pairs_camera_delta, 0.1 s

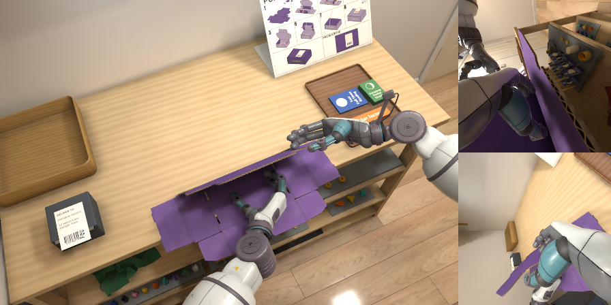R 192 -24 992, -89 37 -27, -37 -22 90, 70, tips 21 12 153, 30 104 155, 6 101 154. L 68 100 1103, -45 -47 76, -87 44 -24, 91, tips 21 -2 153, 30 -113 155, 6 -114 155. Base. Camera 1808, -5 -54 -84

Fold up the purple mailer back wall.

R: position x=-29 y=-58 z=+23 rotation rx=-3.7 ry=+1.9 rz=-1.0 grip=+1 thumb thumb_x=+0 thumb_y=+0 thumb_z=+0 index index_x=+0 index_y=-1 index_z=+0 middle middle_x=+0 middle_y=+3 middle_z=+0 | L: position x=+1 y=+7 z=+7 rotation rx=-1.8 ry=-0.8 rz=+1.0 grip=+2 index index_x=+9 index_y=-4 index_z=+0 | base forward=+0 left=+0 turn_left=+0.0
